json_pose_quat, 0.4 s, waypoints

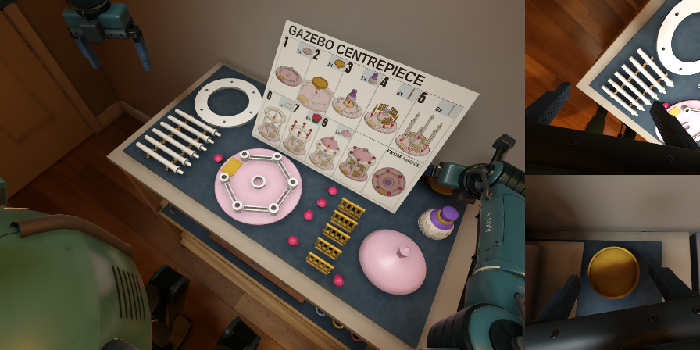R 711 -372 62, 56 15 -82, 27 -96 0, 92. L 439 364 229, 0 -1 -100, 50 -86 1, 110. Base. Camera 168 -213 647, 43 30 -85, 57 -82 0
{"right": {"position": [0.711, -0.372, 0.062], "rotation": [0.041, -0.945, -0.128, -0.299], "gripper": 0.092}, "left": {"position": [0.439, 0.364, 0.229], "rotation": [0.004, 0.965, 0.261, 0.001], "gripper": 0.110}, "base": [0.000, 0.000, 0.000]}

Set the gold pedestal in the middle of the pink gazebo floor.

{"right": {"position": [0.720, -0.369, 0.040], "rotation": [0.041, -0.946, -0.128, -0.296]}, "left": {"position": [0.439, 0.363, 0.229]}}
